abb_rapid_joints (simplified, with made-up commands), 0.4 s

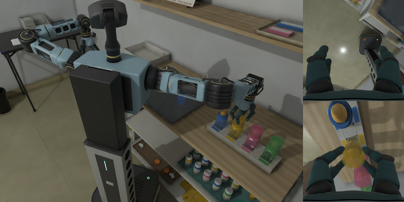R joints 62 128 -80 106 103 -73 25, 203 -609 162, 0 0 -100, 67 -74 1, 38, tips 20 -27 130, 19 27 131, -19 27 131, -19 -27 131. L joints 21 105 -2 128 -66 96 -53, 329 342 289, 0 0 -100, 0 -100 0, 112, tips 19 66 131, 19 -66 131, -19 -66 131, -19 66 131. Torso joints 721. Base. Camera -681 -446 893, 73 27 -62, 34 -94 0
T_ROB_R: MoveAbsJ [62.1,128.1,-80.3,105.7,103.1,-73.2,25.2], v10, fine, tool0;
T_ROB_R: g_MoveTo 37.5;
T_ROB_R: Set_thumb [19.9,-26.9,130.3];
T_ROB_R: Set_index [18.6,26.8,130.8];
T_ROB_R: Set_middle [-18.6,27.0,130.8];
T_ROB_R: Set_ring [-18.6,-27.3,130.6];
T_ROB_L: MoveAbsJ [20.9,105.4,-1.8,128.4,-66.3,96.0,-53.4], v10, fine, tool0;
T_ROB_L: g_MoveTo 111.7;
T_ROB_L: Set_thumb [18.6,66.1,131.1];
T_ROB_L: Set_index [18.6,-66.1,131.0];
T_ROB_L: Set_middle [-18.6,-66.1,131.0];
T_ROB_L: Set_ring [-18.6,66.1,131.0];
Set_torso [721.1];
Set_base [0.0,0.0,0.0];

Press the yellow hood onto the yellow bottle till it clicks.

T_ROB_R: MoveAbsJ [61.9,126.5,-82.9,104.6,102.6,-70.8,25.1], v30, fine, tool0;
T_ROB_R: g_MoveTo 22.3;
T_ROB_R: Set_thumb [19.0,-2.2,121.9];
T_ROB_R: Set_index [18.6,-11.6,111.8];
T_ROB_R: Set_middle [-18.6,-11.4,112.4];
T_ROB_R: Set_ring [-18.6,11.3,113.0];
T_ROB_L: MoveAbsJ [18.9,105.6,0.3,128.3,-66.1,95.9,-53.0], v30, fine, tool0;
